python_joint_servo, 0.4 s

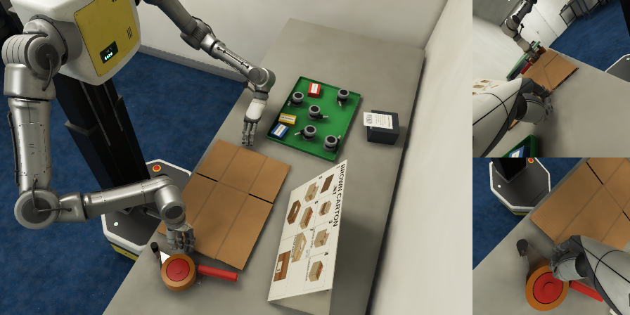R joints 15 47 -47 105 33 -81 -46, 484 -379 855, 14 -69 -71, 0 72 -69, 28, tips 25 79 111, 26 123 130, 7 122 134, -12 121 129. L joints 6 30 -17 90 74 -70 -85, 483 250 795, 14 -14 -98, 1 99 -14, 26, tips 25 -79 111, 26 -120 132, 7 -122 134, -12 -121 129. Torso joints 919. Base. Camera 871 -700 1992, -26 54 -80, 90 43 -1
right.servo_j([0.268, 0.817, -0.825, 1.839, 0.581, -1.417, -0.799])
right.gripper.move(0.028)
right.move_thumb(0.025, 0.079, 0.111)
right.move_index(0.026, 0.123, 0.130)
right.move_middle(0.007, 0.122, 0.134)
right.move_ring(-0.012, 0.121, 0.129)
left.servo_j([0.100, 0.521, -0.305, 1.570, 1.293, -1.215, -1.490])
left.gripper.move(0.026)
left.move_thumb(0.025, -0.079, 0.111)
left.move_index(0.026, -0.120, 0.132)
left.move_middle(0.007, -0.122, 0.134)
left.move_ring(-0.012, -0.121, 0.129)
torso.move(0.919)
base.move(0.000, 0.000, 0.000)

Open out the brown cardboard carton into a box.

right.servo_j([0.264, 0.807, -0.835, 1.814, 0.568, -1.395, -0.803])
right.gripper.move(0.027)
right.move_thumb(0.025, 0.080, 0.110)
right.move_middle(0.007, 0.123, 0.134)
left.servo_j([0.104, 0.512, -0.310, 1.538, 1.294, -1.203, -1.515])
left.move_thumb(0.026, -0.079, 0.111)
left.move_index(0.026, -0.123, 0.130)
left.move_middle(0.007, -0.123, 0.134)
